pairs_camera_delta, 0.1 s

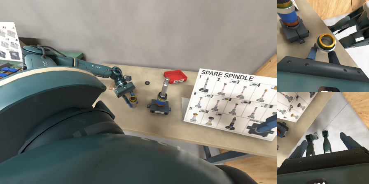R 365 122 208, 0 69 72, 69 52 -50, 110. L -30 69 544, 51 86 2, -77 46 -44, 34. Base. Head 46 46. Camera 509, 0 -69 -72

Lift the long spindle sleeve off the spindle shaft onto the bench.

R: position x=+0 y=+0 z=+0 | L: position x=-1 y=+21 z=+22 rotation rx=+0.2 ry=-0.1 rz=+0.0 grip=-34 | base forward=+0 left=+0 turn_left=+0.0
